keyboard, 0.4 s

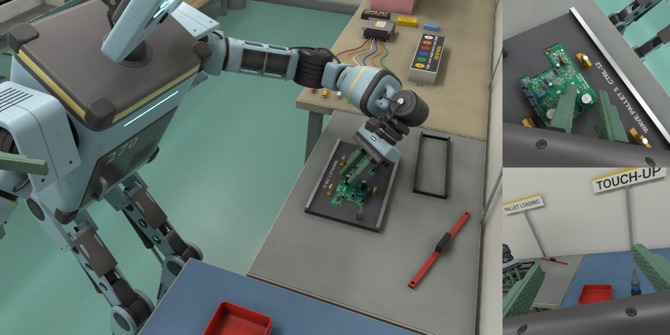R -297 417 469, 99 7 -12, -12 1 -99, 110. L 241 738 912, -60 76 -24, -38 -1 92, 24. Camera 1624, 0 62 79, 100 -1 0

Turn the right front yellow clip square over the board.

L> a12 r19 s9 i6 q13 l11
